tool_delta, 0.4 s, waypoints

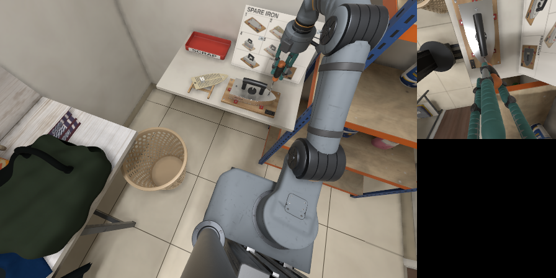R 313 582 575, 0 100 0, -21 0 98, 38. Base. Camera 809, 0 92 40, 100 0 0

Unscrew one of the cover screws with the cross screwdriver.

R500501489500500576486 B501500500
